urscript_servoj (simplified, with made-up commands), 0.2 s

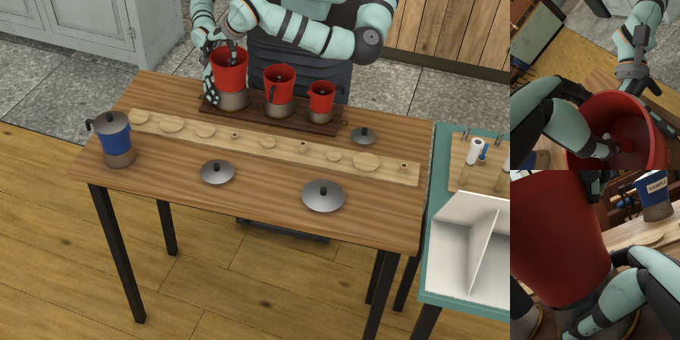R joints -15 24 -17 130 33 -30 75, 375 -124 844, 35 87 -34, 93 -38 -1, 81, tips 12 -10 103, 18 89 104, 4 91 104. L joints 75 14 -53 95 104 -90 12, 372 -142 943, -4 3 -100, 18 98 2, 49, tips 12 -8 105, 17 -69 105, 3 -69 105. Torso joints 225. Base. Camera 1501 292 1788, -66 -20 -73, -28 96 -1
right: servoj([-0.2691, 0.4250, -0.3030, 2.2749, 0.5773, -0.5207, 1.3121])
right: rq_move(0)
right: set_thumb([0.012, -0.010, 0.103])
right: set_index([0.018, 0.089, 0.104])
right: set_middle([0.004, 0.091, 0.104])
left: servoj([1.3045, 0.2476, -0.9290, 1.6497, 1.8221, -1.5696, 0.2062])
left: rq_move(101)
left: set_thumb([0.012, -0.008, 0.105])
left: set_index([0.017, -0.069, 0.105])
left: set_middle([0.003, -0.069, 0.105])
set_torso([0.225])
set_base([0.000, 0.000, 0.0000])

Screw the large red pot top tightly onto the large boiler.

right: servoj([-0.2642, 0.4276, -0.3049, 2.2705, 0.5785, -0.5181, 1.3101])
right: rq_move(26)
right: set_thumb([0.011, 0.021, 0.106])
right: set_index([0.018, 0.074, 0.107])
right: set_middle([0.004, 0.077, 0.106])
left: servoj([1.3190, 0.2265, -0.9209, 1.5895, 1.9384, -1.6213, 0.0459])
left: rq_move(147)
left: set_thumb([0.013, -0.025, 0.103])
left: set_index([0.017, -0.058, 0.104])
left: set_middle([0.003, -0.065, 0.104])
set_base([0.000, 0.000, -0.0002])
